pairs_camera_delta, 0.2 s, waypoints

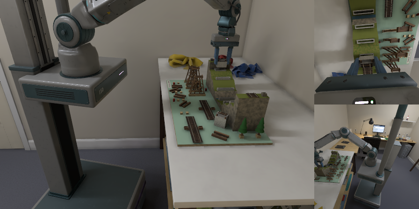R 294 -196 999, 0 88 48, -100 2 -3, 43. Base. Camera 440, 0 -88 -47

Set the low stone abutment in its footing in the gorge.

position x=+0 y=+4 z=+2 rotation rx=+0.0 ry=+0.2 rz=+0.0 grip=-8 | base forward=+0 left=+0 turn_left=+0.0
